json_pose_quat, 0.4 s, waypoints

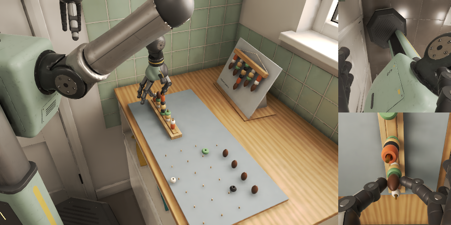R 357 -415 110, 4 -2 -100, -57 82 -4, 18, tips 0 -20 144, 23 78 145, 0 16 147, -23 77 145. L 226 -169 411, -22 3 -98, -82 -55 17, 126, tips 0 76 145, 23 -74 147, 0 -74 147, -23 -74 147. Camera -516 -632 728, 77 15 -63, 20 -98 1
{"right": {"position": [0.357, -0.415, 0.110], "rotation": [0.015, -0.298, 0.954, -0.016], "gripper": 0.018, "thumb": [0.000, -0.020, 0.144], "index": [0.023, 0.078, 0.145], "middle": [0.000, 0.016, 0.147], "ring": [-0.023, 0.077, 0.145]}, "left": {"position": [0.226, -0.169, 0.411], "rotation": [0.039, 0.874, -0.474, -0.103], "gripper": 0.126, "thumb": [0.000, 0.076, 0.145], "index": [0.023, -0.074, 0.147], "middle": [0.000, -0.074, 0.147], "ring": [-0.023, -0.074, 0.147]}}

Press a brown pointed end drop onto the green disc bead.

{"right": {"position": [0.354, -0.418, 0.127], "rotation": [0.015, -0.298, 0.954, -0.014], "gripper": 0.045, "thumb": [0.000, -0.035, 0.145], "index": [0.023, 0.095, 0.135], "middle": [0.000, 0.030, 0.147], "ring": [-0.023, 0.095, 0.135]}, "left": {"position": [0.226, -0.169, 0.410], "rotation": [0.040, 0.876, -0.470, -0.103]}}
